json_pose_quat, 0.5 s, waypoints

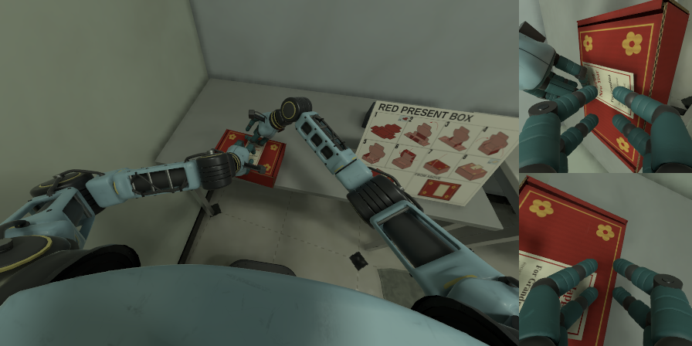R 588 105 891, 21 63 -74, 94 6 32, 16, tips 19 -16 131, 19 16 131, -19 16 131, -19 -17 131. L 467 102 914, 73 -14 -67, -66 12 -74, 15, tips 18 15 131, 19 -16 131, -19 -16 131, -19 16 131. Base. Head 8 58. Camera 121 10 1373, 53 7 -85, 14 -99 0
{"right": {"position": [0.588, 0.105, 0.891], "rotation": [0.130, -0.599, -0.716, -0.334], "gripper": 0.016, "thumb": [0.019, -0.016, 0.131], "index": [0.019, 0.016, 0.131], "middle": [-0.019, 0.016, 0.131], "ring": [-0.019, -0.017, 0.131]}, "left": {"position": [0.467, 0.102, 0.914], "rotation": [0.258, -0.583, 0.704, -0.314], "gripper": 0.015, "thumb": [0.018, 0.015, 0.131], "index": [0.019, -0.016, 0.131], "middle": [-0.019, -0.016, 0.131], "ring": [-0.019, 0.016, 0.131]}, "base": [0.000, 0.000, 0.000], "head": [0.141, 1.010]}

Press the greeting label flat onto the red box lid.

{"right": {"position": [0.587, 0.105, 0.887], "rotation": [0.132, -0.600, -0.715, -0.333], "ring": [-0.019, -0.030, 0.134]}, "left": {"position": [0.483, 0.099, 0.892], "index": [0.019, -0.016, 0.132], "ring": [-0.019, 0.016, 0.132]}}
